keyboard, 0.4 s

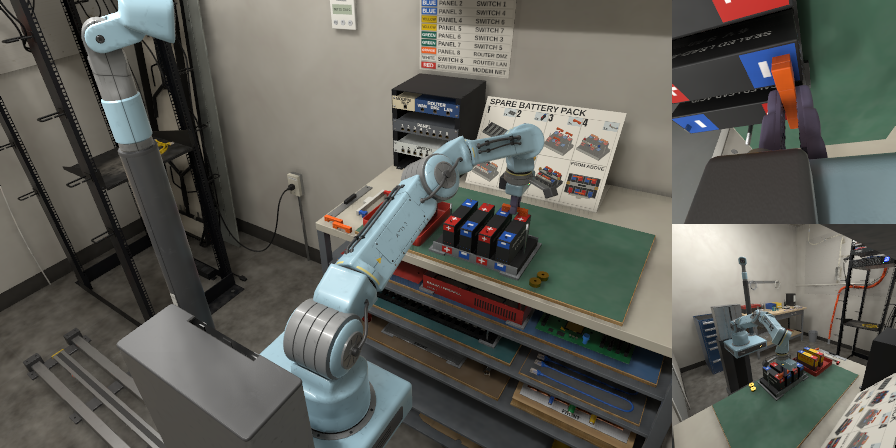R 416 710 1107, 1 100 0, 61 -1 80, 11. Base. Camera 836, -5 54 84, 100 9 0

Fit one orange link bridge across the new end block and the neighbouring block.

> r1 z10
